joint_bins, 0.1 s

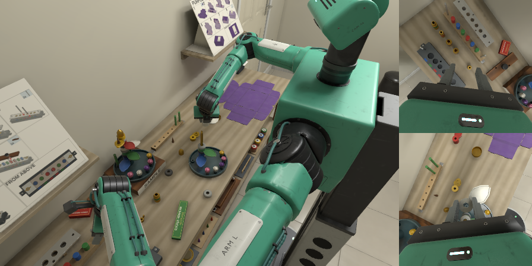R joints 83 28 -106 115 60 -101 -31, 507 -148 213, 26 -42 -87, -85 -53 0, 32. L joints 51 83 -64 117 55 -75 -100, 514 516 254, 33 27 -90, 65 -76 1, 51. Torso joints 783. Base. Camera 72 670 975, 37 -64 -67, -87 -49 0

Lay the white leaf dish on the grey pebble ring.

134 123 125 126 136 129 135 1 128 128 128 128 128 128 128 118 128 128 128 128
